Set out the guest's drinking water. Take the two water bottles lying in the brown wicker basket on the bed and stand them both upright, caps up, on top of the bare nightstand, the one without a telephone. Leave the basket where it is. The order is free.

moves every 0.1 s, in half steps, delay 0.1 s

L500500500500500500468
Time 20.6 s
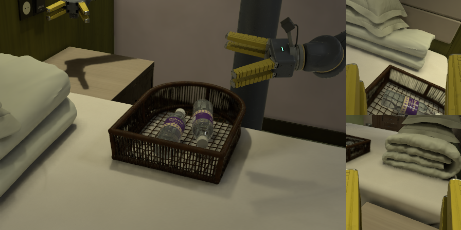C527 R410621673499507400400499501110e480576762 L540598517400507499496466594110e668565559

L490510507502500499500
L475526517506498495500
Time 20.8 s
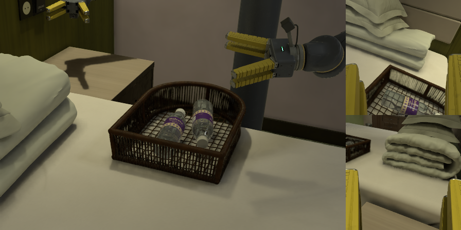C527 R410621673499507400400499501110e480576762 L539599517400507499496465594110e668565559

L455542526514496489500
L438552532521496483500
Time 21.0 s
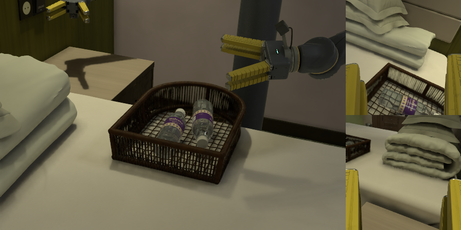C527 R410621673499507400400499501110e480576762 L536602519400509498495463593104e667566559

L428558535526494476500
L426560536527494474500
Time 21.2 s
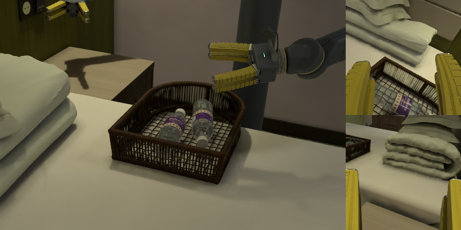C527 R410621673499507400400499501110e480576762 L529607523401516498491456589080e663567557

L432558535526492472500
L438556532525492470500
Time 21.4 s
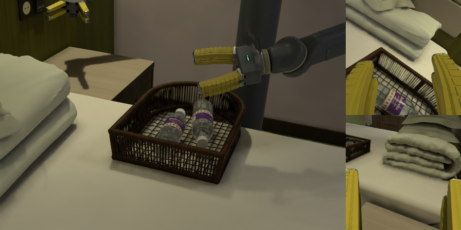C527 R410621673499507400400499501110e480577762 L521614527403525497484448584079e657566551

L441550530523492469500
L447548528518492469500
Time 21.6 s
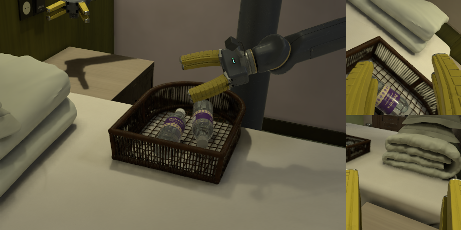C527 R410621673499507400400499501110e480577762 L513620531407538497474442577079e645561540

L453546527517490467500e414462441
L458546527515488466500
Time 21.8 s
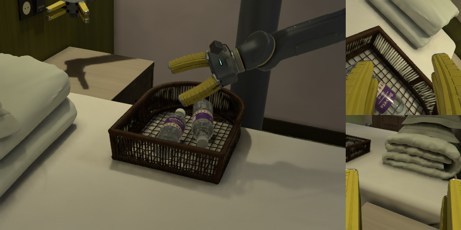C527 R410621673499507400400499501110e480577762 L509624533411545496467441574079e640559537

L463544529513488463500
L467538525509486463500
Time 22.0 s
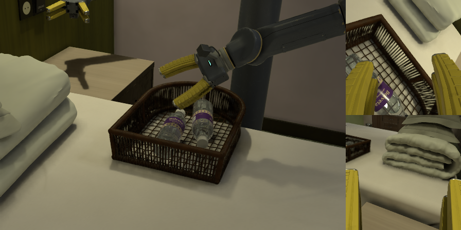C527 R410621673499507400400499501110e480577762 L503630536419558494454442568079e627555531

L479532521504482462500
L488526521498480463500
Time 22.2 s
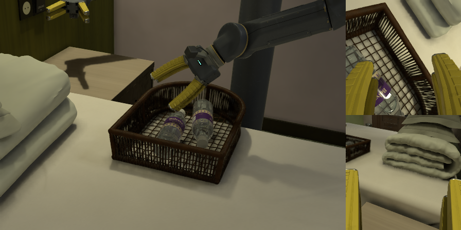C527 R410621673499507400400499501110e480577762 L501633538428569491443448563079e619554529

L495520518494480465500
L503514512492478469500
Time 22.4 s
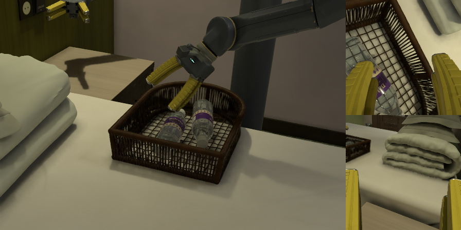C527 R410621673499507400400499501110e480577762 L500635539435575486435455561079e616555529

L511508508489474472500
L517504507487472473500
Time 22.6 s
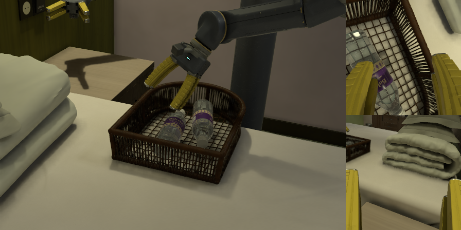C527 R410621673499507400400499501110e480576762 L501636541445581479425464556079e611556529

L520500504483472475500
L524498499482472477500
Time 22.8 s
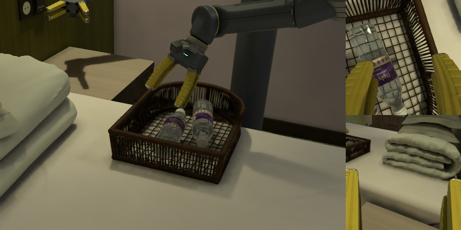C527 R410621673499507400400499501110e480576762 L503636541455584470417474550079e607559531

L529496501483470479500
L531494500482468482500
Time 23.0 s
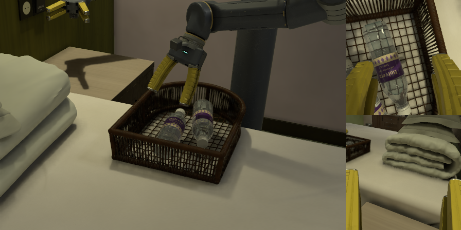C527 R410621673499507400400499501110e480576762 L507636542468585459410486540079e602563534

L529496500483470484500
L523500502484472485500
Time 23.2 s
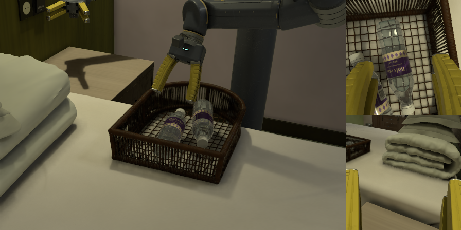C527 R410621673499507400400499501110e480576762 L510635542478584451405493531079e600566537

L512506507488476488500
L498516514492486493500
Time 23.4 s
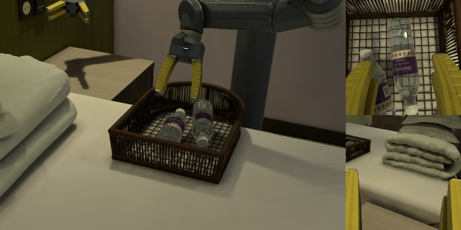C527 R410621673499507400400499501110e480576762 L511636542486583445403498523079e596569540

L490522516496494497500
hold
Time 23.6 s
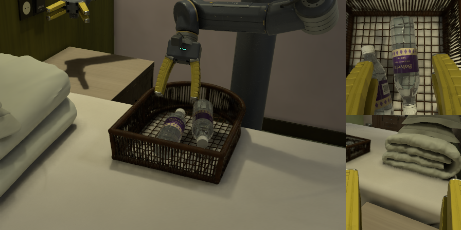C527 R410621673499507400400499501110e480576762 L510637544488582444402500521079e595571541

hold
hold
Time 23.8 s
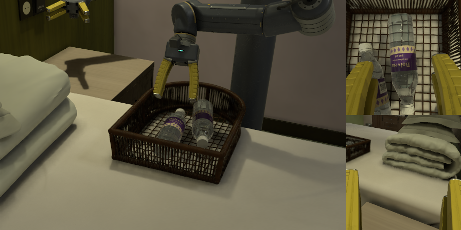C527 R410621673499507400400499501110e480576762 L510638544488582444402500520079e594572543

L499518498501500506500
L497538499502500513500
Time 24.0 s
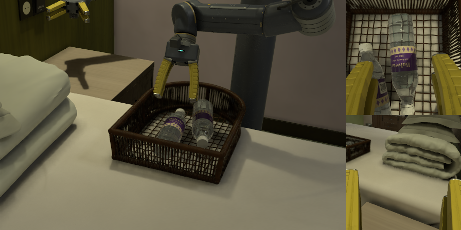C527 R410621673499507400400499501110e480576762 L510639544487582444402498520079e594572543

L499550498504500518500
L498552501505502520500
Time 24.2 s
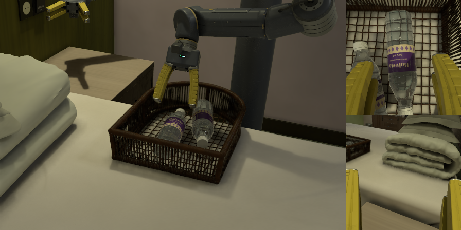C527 R410621673499507400400499501110e480576762 L509645544482582445402492520079e596573543

L500546500504502518500
L503534501502502514500
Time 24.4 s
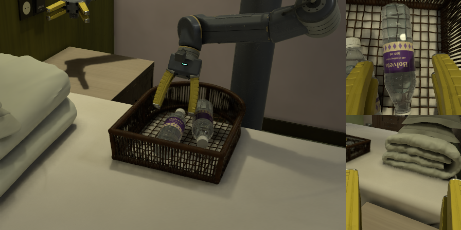C527 R410621673499507400400499501110e480576762 L509650544477581446403486520079e598574544

L515518499
L530504499
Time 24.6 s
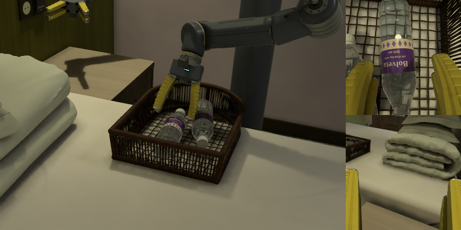C527 R410621673499507400400499501110e480576762 L510652544474580446404482521078e600574544

L539498497
L537496498
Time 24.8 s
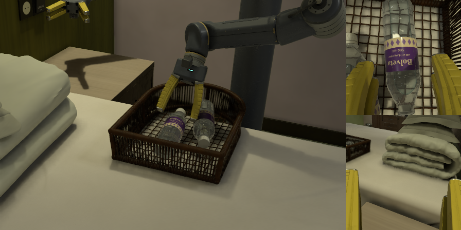C527 R410621673499507400400499501110e480576762 L514651544474580447404483521078e603573542

L524486499499500494500
L508474498498500487500
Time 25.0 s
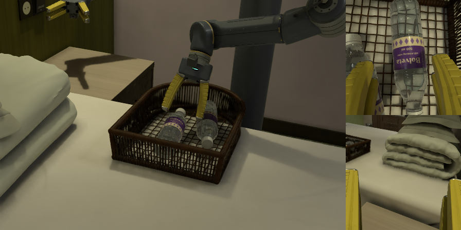C527 R410621672499507400400499501110e480576762 L517650544476581447403485521079e605572542

L486464498496500482500
L474466497495500480500
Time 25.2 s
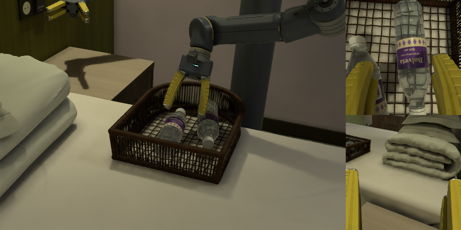C527 R410621673499507400400499501110e480576762 L516646544480582446403491521079e602572541

L468478498497500484500
L472492498497500488500
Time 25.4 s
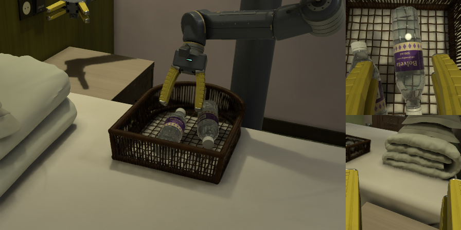C527 R410621673499507400400499501110e480576762 L512643543485582445402497521079e597573542

L483498497
hold
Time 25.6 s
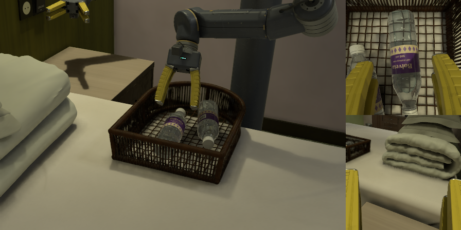C527 R410621673499507400400499501110e480576762 L510643543488582444402500521079e594573543

hold
hold
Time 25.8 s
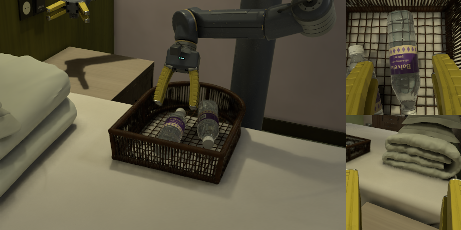C527 R410621673499507400400499501110e480576762 L510643543488582444402500521079e594573543

L499516494
L498536487
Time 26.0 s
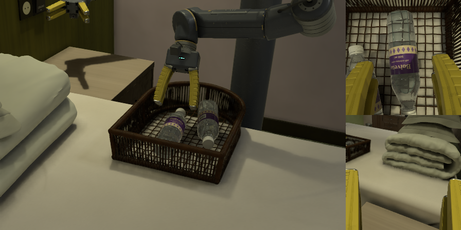C527 R410621673499507400400499501110e480576762 L510644543487582443402500521079e594573544

L497554484
L496558482
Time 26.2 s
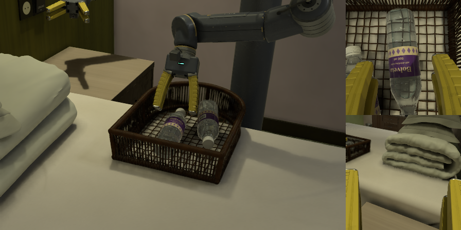C527 R410621673499507400400499501110e480576762 L510650541488582444402500521079e593574545

L497556484
L498550486
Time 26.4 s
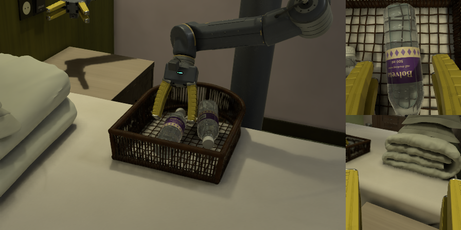C527 R410621673499507400400499501110e480576762 L509654539488582443402500521079e593575545

L499538489
L498526492
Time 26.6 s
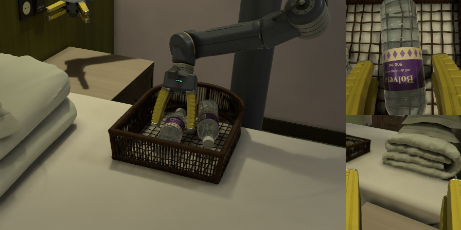C527 R410621673499507400400499501110e480576762 L509659538488581443402500521079e592576547

L498512496
L499504498
